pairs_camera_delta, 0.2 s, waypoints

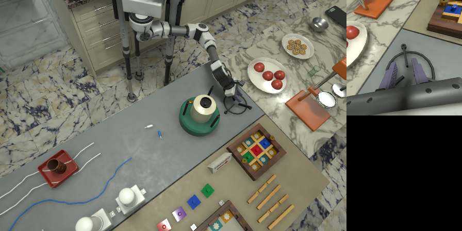R 392 -107 1236, 65 50 57, -28 85 -44, 34. Base. Camera 1104, 10 -43 -90

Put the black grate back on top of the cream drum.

position x=-3 y=+9 z=+18 rotation rx=-0.1 ry=+0.1 rz=+0.1 | base forward=+0 left=+0 turn_left=+0.0
